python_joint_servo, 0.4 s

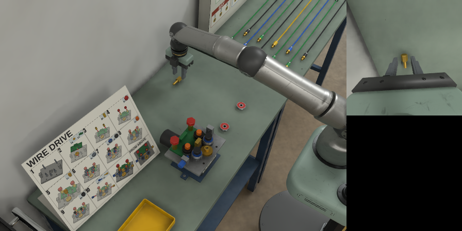R joints -15 64 -38 55 36 71 77, 730 -5 41, 0 0 -100, -100 6 0, 36. Torso joints 483. Base. Camera 43 991 1249, 37 -51 -78, -82 -58 -1
arm.servo_j([-0.270, 1.117, -0.658, 0.954, 0.622, 1.241, 1.341])
arm.gripper.move(0.036)
torso.move(0.483)
base.move(0.000, 0.000, 0.000)

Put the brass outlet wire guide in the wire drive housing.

arm.servo_j([-0.270, 1.151, -0.653, 0.962, 0.637, 1.204, 1.335])
